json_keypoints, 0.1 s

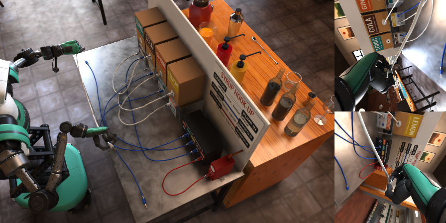R 492 -390 1073, 30 -81 -50, 93 36 -1, 3, tips 18 34 106, 19 59 108, 6 45 62, -10 43 56, -22 42 51. L 499 329 1071, 33 80 -50, -93 38 0, 3, tips 17 -35 106, 18 -59 108, 7 -45 62, -11 -43 55, -22 -42 50. Base. Camera 503 -1000 2192, 22 51 -83, 91 -40 0
{"right": {"points": [455.7, -293.1, 1133.1, 481.5, -394.4, 1073.1, 502.6, -386.4, 1072.8], "thumb": [18.4, 34.5, 106.3], "index": [18.8, 59.0, 107.6], "middle": [6.3, 45.2, 62.4], "ring": [-9.8, 43.1, 55.9], "little": [-22.2, 42.2, 50.8]}, "left": {"points": [460.1, 232.8, 1130.8, 488.7, 333.4, 1070.8, 509.6, 324.8, 1070.7], "thumb": [16.8, -34.7, 106.1], "index": [18.1, -59.4, 107.8], "middle": [6.5, -45.3, 61.9], "ring": [-10.6, -43.4, 55.2], "little": [-22.0, -41.9, 50.3]}, "base": [0.0, 0.0, 0.000]}

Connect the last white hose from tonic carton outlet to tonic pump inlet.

{"right": {"points": [456.8, -292.7, 1132.7, 483.7, -393.6, 1072.7, 502.4, -386.5, 1072.4], "thumb": [19.3, 43.7, 101.5], "index": [20.2, 50.1, 102.6], "middle": [6.3, 45.2, 62.5], "ring": [-9.9, 43.1, 55.9], "little": [-21.9, 42.2, 50.9]}, "left": {"points": [461.2, 233.2, 1130.2, 490.9, 333.2, 1070.1, 509.4, 325.6, 1070.0], "thumb": [17.4, -45.1, 100.4], "index": [19.6, -49.4, 101.8], "middle": [6.5, -44.6, 62.6], "ring": [-10.9, -43.6, 55.1], "little": [-21.4, -41.9, 50.4]}, "base": [34.6, 19.1, -0.002]}
